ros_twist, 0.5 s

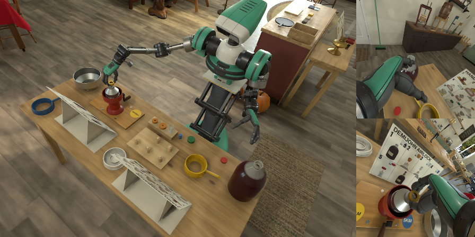R 611 -503 260, 4 -7 -100, 98 -20 5, 29, tips 15 24 124, 24 68 125, 7 69 124, -10 43 56, -22 42 51. L 498 353 340, 79 -14 -59, -17 -99 0, 96, tips 15 12 123, 21 -106 124, 4 -106 125, -13 -107 122, -28 -104 102. Base. Camera 1277 440 1182, -57 -35 -74, -60 79 9

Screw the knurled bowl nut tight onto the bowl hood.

right_twist: {linear: {x: 0.006, y: -0.008, z: -0.014}, angular: {x: 0.00, y: 0.00, z: 0.00}}
right_gripper: {position: 0.014}
right_thumb: {thumb_x: 0.000, thumb_y: 0.000, thumb_z: 0.000}
right_index: {index_x: 0.000, index_y: 0.000, index_z: 0.000}
right_middle: {middle_x: 0.000, middle_y: 0.000, middle_z: 0.000}
right_ring: {ring_x: 0.000, ring_y: 0.000, ring_z: 0.000}
right_little: {little_x: 0.000, little_y: 0.000, little_z: 0.000}
left_twist: {linear: {x: 0.000, y: 0.000, z: 0.000}, angular: {x: 0.00, y: 0.00, z: 0.00}}
left_gripper: {position: 0.096}
left_thumb: {thumb_x: 0.000, thumb_y: 0.000, thumb_z: 0.000}
left_index: {index_x: 0.000, index_y: 0.000, index_z: 0.000}
left_middle: {middle_x: 0.000, middle_y: 0.000, middle_z: 0.000}
left_ring: {ring_x: 0.000, ring_y: 0.000, ring_z: 0.000}
left_little: {little_x: 0.000, little_y: 0.000, little_z: 0.000}
cmd_vel: {linear: {x: 0.000, y: 0.000}, angular: {z: 0.000}}
